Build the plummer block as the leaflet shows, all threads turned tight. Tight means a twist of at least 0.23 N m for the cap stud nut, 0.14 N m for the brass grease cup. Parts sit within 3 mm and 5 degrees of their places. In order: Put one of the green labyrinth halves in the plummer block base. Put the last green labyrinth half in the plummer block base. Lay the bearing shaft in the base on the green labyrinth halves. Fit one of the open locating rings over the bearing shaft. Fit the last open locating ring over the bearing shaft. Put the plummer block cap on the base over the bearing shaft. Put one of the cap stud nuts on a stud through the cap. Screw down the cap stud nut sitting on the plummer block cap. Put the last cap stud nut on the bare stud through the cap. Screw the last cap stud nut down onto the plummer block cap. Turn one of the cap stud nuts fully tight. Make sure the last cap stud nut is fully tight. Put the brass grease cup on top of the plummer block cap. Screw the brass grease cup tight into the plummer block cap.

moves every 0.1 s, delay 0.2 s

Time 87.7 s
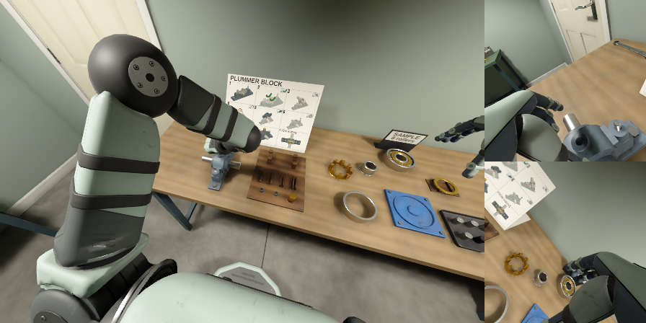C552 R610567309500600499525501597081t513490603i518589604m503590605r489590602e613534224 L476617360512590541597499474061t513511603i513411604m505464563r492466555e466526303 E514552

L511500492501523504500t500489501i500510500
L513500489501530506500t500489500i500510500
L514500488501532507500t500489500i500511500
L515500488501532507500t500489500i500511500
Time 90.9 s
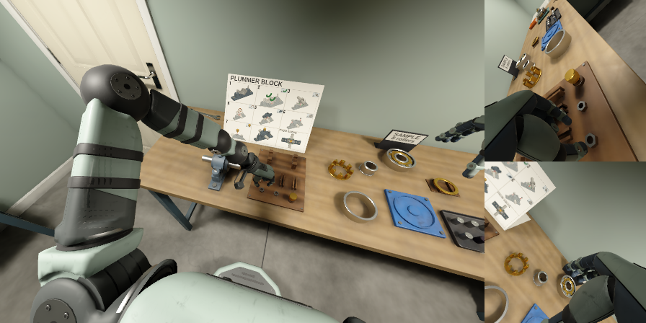C552 R610567308500600499524501597081t513490603i518589604m503590605r489590602e613534224 L519637332500600500400500492017t512481604i513441605m505463563r492466555e448538315 E514552

L497517500500507500500
L497519500500507499500e502518509
L498517499500505499500e501516508
L499511499e502511505
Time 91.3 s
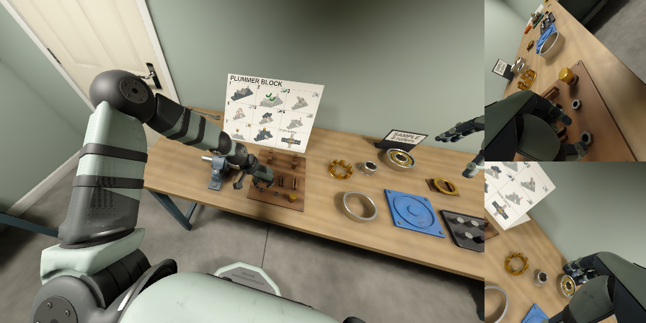C552 R610567309500600499525501597081t513490603i518589604m503590605r489590602e613534224 L518641333500600500400500498017t512481604i513441605m505463563r492466555e449542317 E514552

L499505499e502506503
hold
hold
L499501500t501498500i500501500
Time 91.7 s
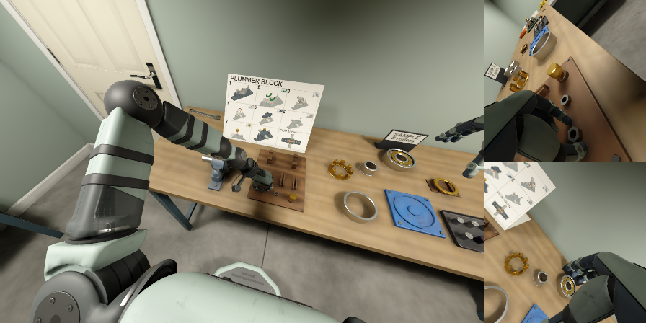C552 R610567308500600499525501597081t513490603i518589604m503590605r489590602e613534224 L518646332500600500400500503017t512481604i513441605m505463563r492466555e449546319 E514552

Lt501495500i500504500
Lt500495500
Li500504500
Lt500495500i500504500
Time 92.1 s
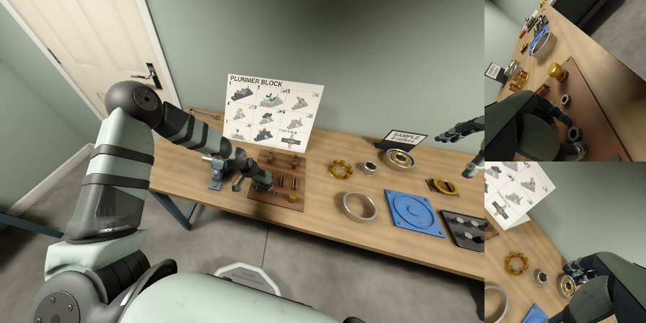C552 R610567309500600499525501597081t513490603i518589604m503590605r489590602e613535224 L518647333500600500400500503016t513481605i513442605m505463562r492466555e449546319 E514552

Lt500495500i500504500
Lt500495500i500504500
Lt500494499i500504500
Lt500493499i500504500
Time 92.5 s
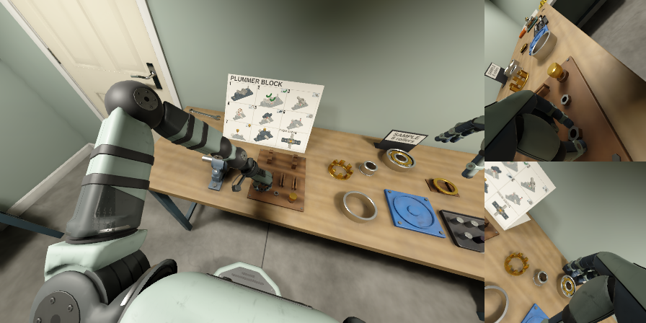C552 R610567309500600499525501597081t513490603i518589604m503590605r489590602e613535224 L518646333500600500400500503011t513478605i513447605m505463562r492466555e449546319 E514552

Li501505500
Lt500496499i500503499
Lt500492498i501507498m500500498r500500499
Lt501488497i502510496m500500497r500500497
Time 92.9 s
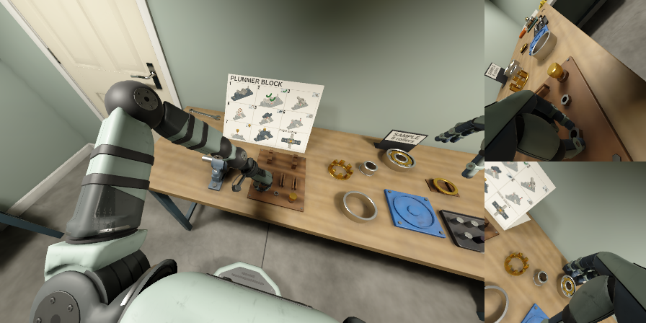C552 R610567309500600499525501597081t513490603i518589604m503590605r489590602e613535224 L518646333500600500400500503007t513476605i513449606m505463562r492466555e449546319 E514552

Lt501487496
Lt501486496i502511496m500500497
Lm500500497r500500498
Lr500500498
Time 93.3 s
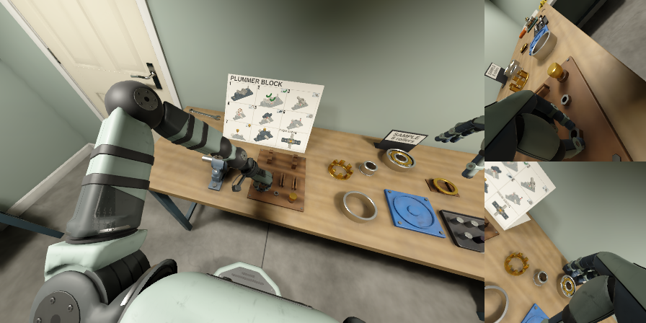C552 R610567309500600499525501597081t513490603i518589604m503590605r489590602e613535224 L518646333500600500400500503006t513475605i514451605m505463560r492466553e449546319 E514552

Lm500500497r500500498
hold
L499499499m500500498r500500498
L499491499m500500498
L499478499
L498462500t502487496m500500498r500499498
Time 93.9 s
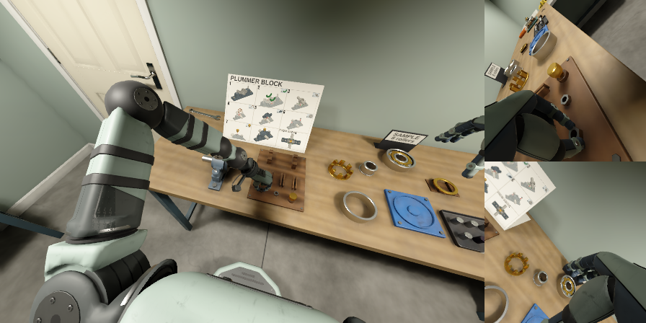C552 R610567309500600499525501597081t513490603i518589604m503590605r489590602e613535224 L518646333500600500400500503006t512475604i514451605m505463556r492466550e449546319 E514552

L497453500
L493453506501497500500
L488460512500492501500
L485473516500482501500t502488497m500499499r500499499
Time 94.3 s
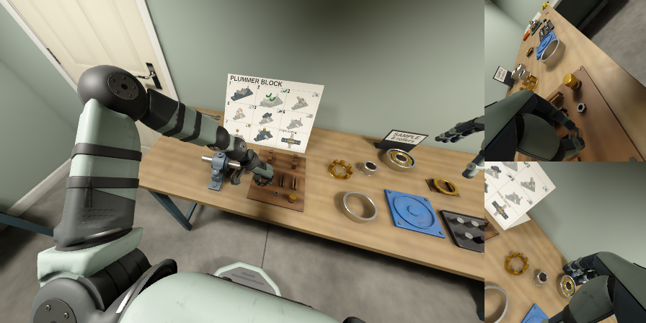C552 R610567308500600499525501597081t513490603i518589604m503590605r489590602e613535223 L518633333501600500400501503006t513475604i514450605m505463554r492465548e445537314 E514552

L484485518500472500500
L482493520500468500500
L480496522500467500500e491496495
L478498523500467500500
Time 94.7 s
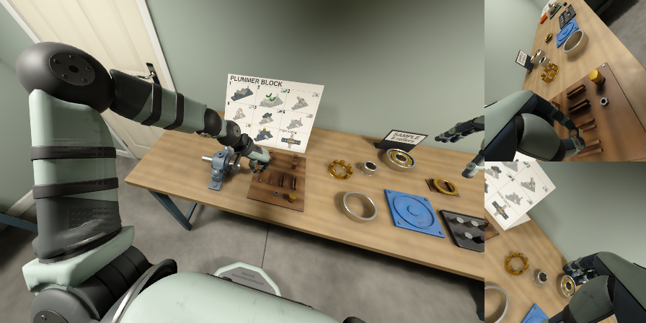C552 R610567309500600499524501597081t513490603i518589604m503590605r489590602e613535224 L513621339500600500402500478006t513475605i514450605m505462553r492465547e439529308 E514552

L478499524500467500500
L478500524500467501500
L478500525500467501500
L478500525500468500500
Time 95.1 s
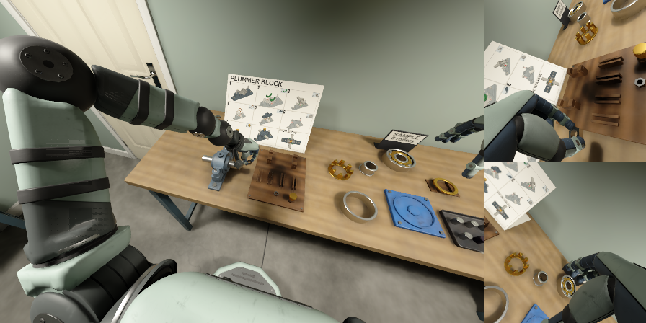C552 R610567309500600499525501597081t513490603i518589604m503590605r489590602e613535224 L504620349500600500424500435006t513475605i514450605m505462553r492464547e437527306 E514552

L477500525500468500500
L477500525500467500500
L478500524500467501500
L479500523500467501500
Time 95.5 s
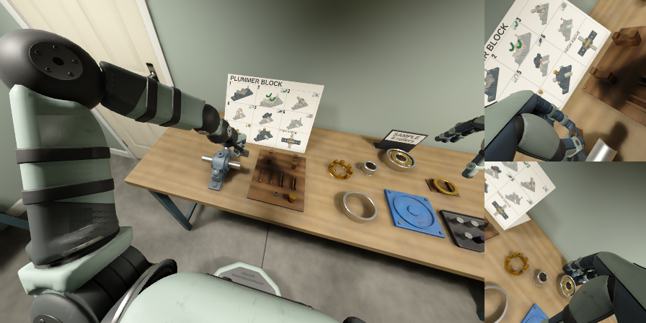C552 R610567309500600499525501597081t513490603i518589604m503590605r489590602e613535224 L496620358500600500456500410006t513475605i514450605m505462553r492464547e442526305 E514552

L481500521500467500500
L483500519501467500500
L484502516501469501500
L486505514500480501500
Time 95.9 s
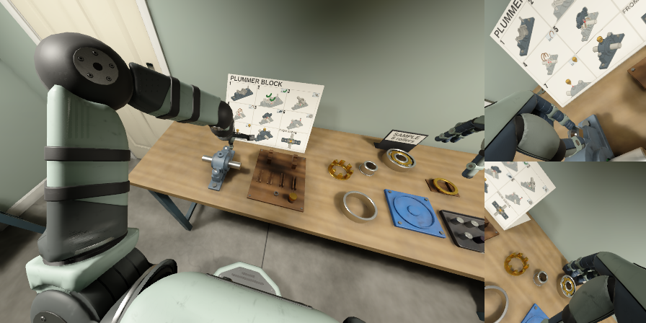C552 R610567308500600499525501597081t513490603i518589604m503590605r489590602e613535224 L486620370500600500509500400006t513475605i514450605m505462553r492464547e451527307 E514552

L488507512500492500500
L491506507
hold
hold
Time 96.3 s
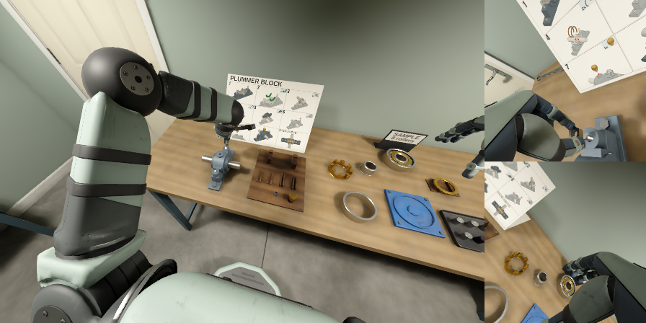C552 R610567308500600499525501597081t513490603i518589604m503590605r489590602e613535224 L480622376500600500538500408006t513475605i514450605m505462553r492464547e457532310 E514552

hold
hold
hold
L499502499
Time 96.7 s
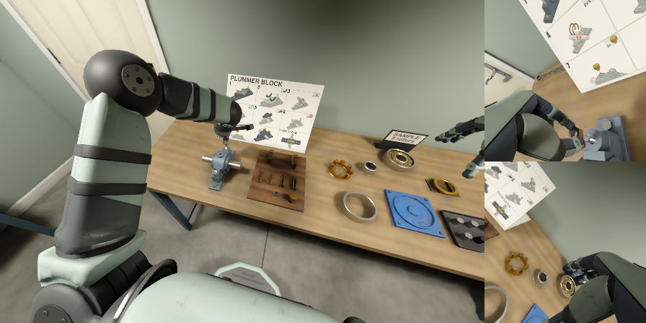C552 R610567308500600499524501597081t513490603i518589604m503590605r489590602e613535224 L480622377500600500538500407006t513475605i514450605m505462553r492464547e457532310 E514552

L499506499
L499509498
L500510498
L500509499
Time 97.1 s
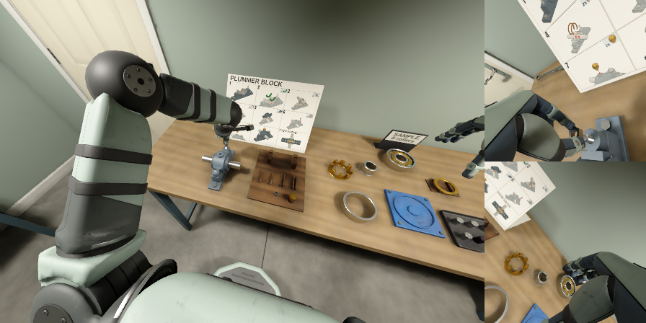C552 R610567308500600499525501597081t513490603i518589604m503590605r489590602e613535224 L480624377500600500538500407006t513475605i514450605m505462553r492464547e457533311 E514552

L499506499
L498504499
L498504499
hold
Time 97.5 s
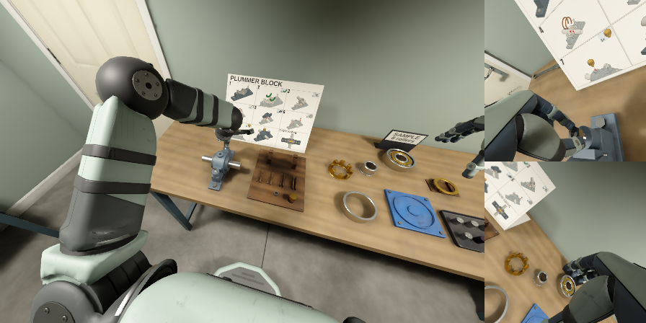C552 R610567308500600499525501597081t513490603i518589604m503590605r489590602e613535223 L480627376500600500538500407006t513475605i514450605m505462553r492464547e458535312 E514552

hold
hold
L500501499500525500500t503485495i502513495e474497500
L500502498500549499500t503480493i503518492
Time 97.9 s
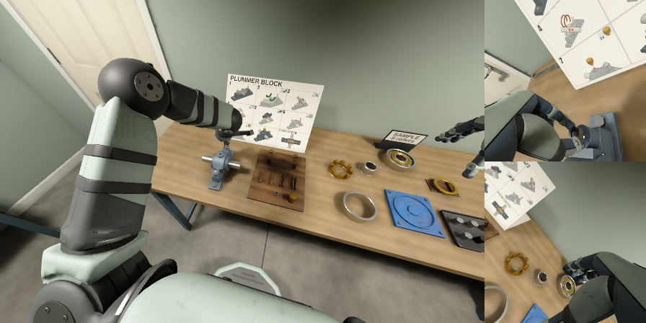C552 R610567308500600499525501597081t513490603i518589604m503590605r489590602e613535224 L480628376500600500538500407006t513475605i514450605m505462553r492464547e458535313 E514552

L499501497500560498500t503479493i503519492
L499500497500561498500t503480493r500499500
L500500498500562499500
L500500498500562499500
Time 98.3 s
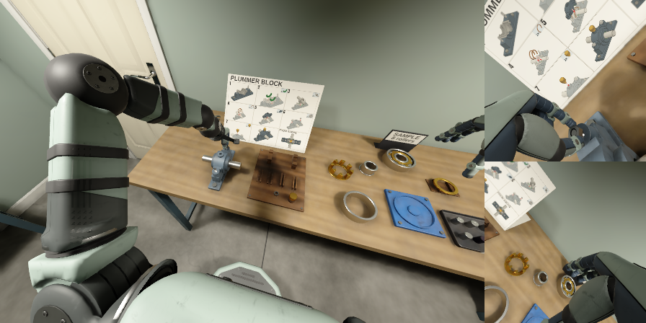C552 R610567308500600499524501597081t513490603i518589604m503590605r489590602e613534224 L480629376500600500473500404005t513473604i516450606m505462553r492464547e442534312 E514552

L499500499501563499500
L498500499501558499500t501485495i502515494
L498500498501536500500t500495499i501505499
L499500498500513500500t499500500i501500500
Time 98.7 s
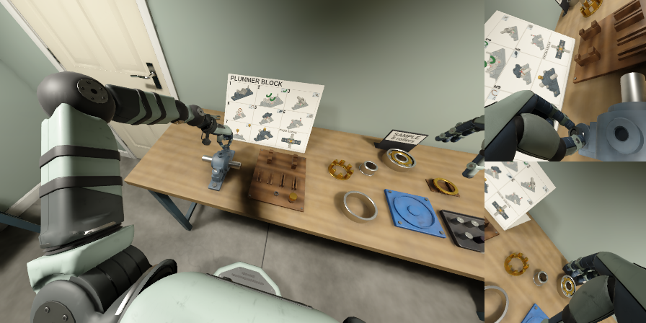C552 R610567308500600499525501597081t513490603i518589604m503590605r489590602e613534224 L481629376500600500408500460005t515474604i513450605m505462552r492463547e431540314 E514552

Lt499501500i501499500
L498500499500495500500t499501500
L499500499500475500500t500501500i500500499
L500500499499454500500t500503500i500498500
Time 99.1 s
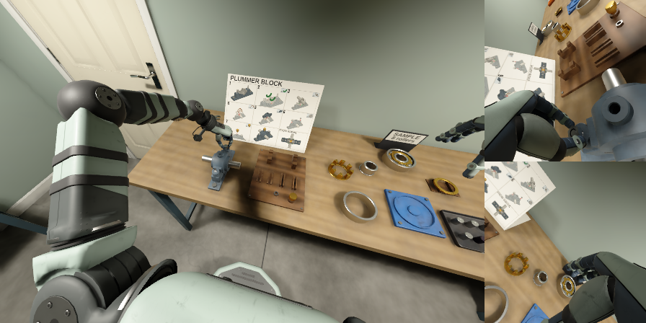C552 R610567308500600499525501597081t513490603i518589604m503590605r489590602e613534223 L480629376500600500402500480008t515475605i514447606m505462552r492463547e432545316 E514552

L500499498500443500500t499504500i499495500m500501503r500501502e501479488
L500499498500440501500i499495500m500501506r500502505
L500500499500440501500t498502500i499497500m500502506r500503505
L500500500500440501500t498500500i499500500m500501506r500502506
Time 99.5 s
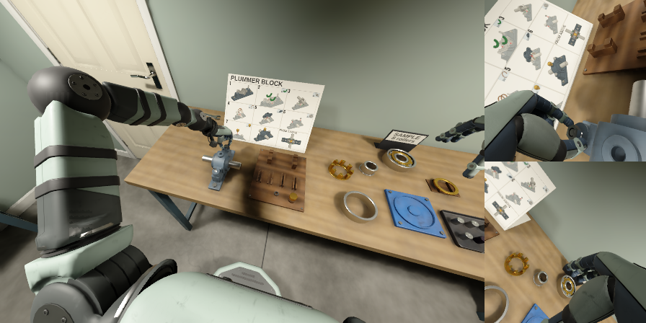C552 R610567308500600499525501597081t513490603i518589604m503590605r489590602e613534223 L480629376500600499427500432011t515477605i514445606m505462553r492464547e431538312 E514552

L500500501500440501500m500500504
L500500501500440501500t500497500i500503500m500499504r500500504
L500500500500440501500t500494500i500506500r500500502
L500500499500444501500t500494499i501506499m500500501
